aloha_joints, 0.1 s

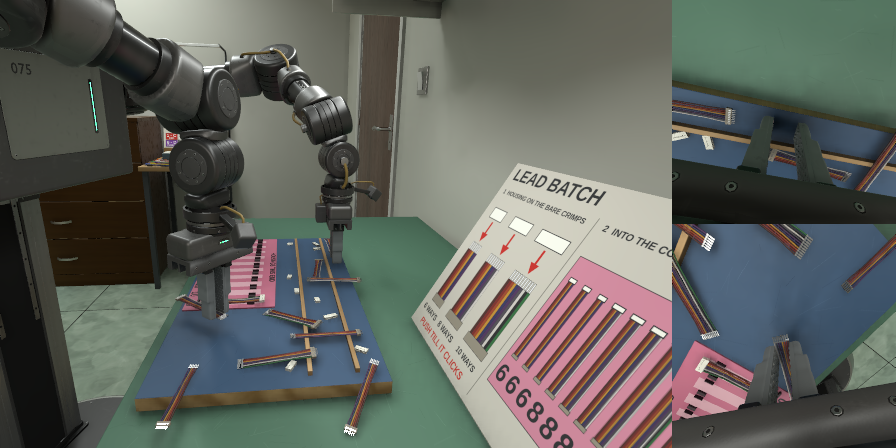R joints 104 20 -118 107 -64 7 18, 491 -158 58, -2 1 -100, -38 -92 0, 13. L joints 100 10 -126 73 -60 19 -7, 614 155 35, 0 0 -100, 30 -95 0, 24. Torso joints 643. Camera 750 -638 339, -16 95 -28, 98 18 2
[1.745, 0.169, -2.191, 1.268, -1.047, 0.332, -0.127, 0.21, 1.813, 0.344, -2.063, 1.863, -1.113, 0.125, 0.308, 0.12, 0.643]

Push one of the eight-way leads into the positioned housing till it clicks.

[1.738, 0.171, -2.181, 1.266, -1.056, 0.323, -0.131, 0.21, 1.813, 0.171, -2.070, 1.674, -1.098, 0.233, 0.011, 0.00, 0.643]
